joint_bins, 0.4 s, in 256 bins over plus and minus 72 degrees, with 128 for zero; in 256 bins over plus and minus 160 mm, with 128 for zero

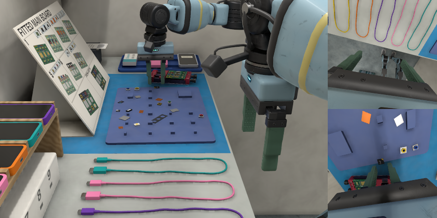R joints 119 58 -83 88 88 -95 -59, 555 -389 26, -1 -1 -100, 100 -1 -1, 30. L joints 137 54 -82 124 109 -101 73, 404 226 142, 0 0 -100, 0 -100 0, 110. Torso joints 335. Base. Camera 572 722 426, -3 -91 -41, -100 4 0

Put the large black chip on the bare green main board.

126 129 128 129 127 130 128 51 128 128 128 128 128 128 128 255 128 128 128 128
